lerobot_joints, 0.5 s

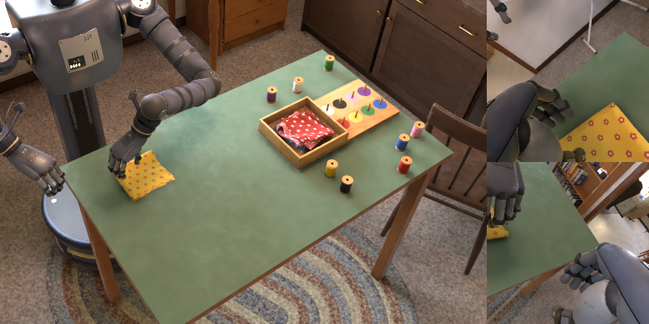R joints 45 73 -29 123 83 -69 8, 473 -272 172, 8 5 -100, 81 57 9, 29, tips 15 25 124, 21 69 125, 4 69 125, -13 70 121, -27 72 110. L joints 59 17 -56 101 75 -84 -22, 455 -47 81, 0 4 -100, 4 100 4, 41, tips 15 -19 124, 21 -75 125, 4 -75 125, -13 -75 122, -27 -77 110. Torso joints 643. Base. Camera 1472 -431 1310, -51 41 -75, 59 81 4
{"right_j1.pos": 45.4, "right_j2.pos": 73.0, "right_j3.pos": -29.1, "right_j4.pos": 123.1, "right_j5.pos": 83.3, "right_j6.pos": -69.3, "right_j7.pos": 8.1, "right_grip.pos": 31, "right_thumb_x.pos": 15.1, "right_thumb_y.pos": 24.6, "right_thumb_z.pos": 124.1, "right_index_x.pos": 21.1, "right_index_y.pos": 69.0, "right_index_z.pos": 125.4, "right_middle_x.pos": 3.8, "right_middle_y.pos": 69.1, "right_middle_z.pos": 124.9, "right_ring_x.pos": -12.8, "right_ring_y.pos": 69.6, "right_ring_z.pos": 121.3, "right_little_x.pos": -27.3, "right_little_y.pos": 71.9, "right_little_z.pos": 109.5, "left_j1.pos": 58.8, "left_j2.pos": 16.7, "left_j3.pos": -55.8, "left_j4.pos": 100.5, "left_j5.pos": 75.3, "left_j6.pos": -84.2, "left_j7.pos": -21.8, "left_grip.pos": 42, "left_thumb_x.pos": 14.9, "left_thumb_y.pos": -19.0, "left_thumb_z.pos": 124.4, "left_index_x.pos": 21.1, "left_index_y.pos": -74.8, "left_index_z.pos": 125.2, "left_middle_x.pos": 3.7, "left_middle_y.pos": -74.6, "left_middle_z.pos": 124.8, "left_ring_x.pos": -12.7, "left_ring_y.pos": -75.4, "left_ring_z.pos": 122.0, "left_little_x.pos": -27.1, "left_little_y.pos": -77.5, "left_little_z.pos": 109.5, "t1.pos": 643.2, "forward.pos": 0.0, "left.pos": 0.0, "turn_left.pos": 0.0}

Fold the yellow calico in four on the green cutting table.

{"right_j1.pos": 45.1, "right_j2.pos": 73.6, "right_j3.pos": -28.8, "right_j4.pos": 123.0, "right_j5.pos": 83.9, "right_j6.pos": -69.0, "right_j7.pos": 7.6, "right_grip.pos": 31, "right_thumb_x.pos": 15.3, "right_thumb_y.pos": 24.5, "right_thumb_z.pos": 124.1, "right_index_x.pos": 21.1, "right_index_y.pos": 69.5, "right_index_z.pos": 124.6, "right_middle_x.pos": 3.8, "right_middle_y.pos": 69.1, "right_middle_z.pos": 124.9, "right_ring_x.pos": -12.7, "right_ring_y.pos": 69.7, "right_ring_z.pos": 121.2, "right_little_x.pos": -27.3, "right_little_y.pos": 72.1, "right_little_z.pos": 109.5, "left_j1.pos": 58.1, "left_j2.pos": 13.4, "left_j3.pos": -57.7, "left_j4.pos": 97.9, "left_j5.pos": 73.4, "left_j6.pos": -82.5, "left_j7.pos": -22.3, "left_grip.pos": 42, "left_thumb_x.pos": 15.0, "left_thumb_y.pos": -18.4, "left_thumb_z.pos": 124.4, "left_index_x.pos": 21.1, "left_index_y.pos": -74.3, "left_index_z.pos": 125.1, "left_middle_x.pos": 3.7, "left_middle_y.pos": -74.7, "left_middle_z.pos": 124.8, "left_ring_x.pos": -12.7, "left_ring_y.pos": -75.5, "left_ring_z.pos": 121.9, "left_little_x.pos": -27.0, "left_little_y.pos": -77.7, "left_little_z.pos": 109.5, "t1.pos": 643.2, "forward.pos": 0.1, "left.pos": 0.0, "turn_left.pos": 0.0}
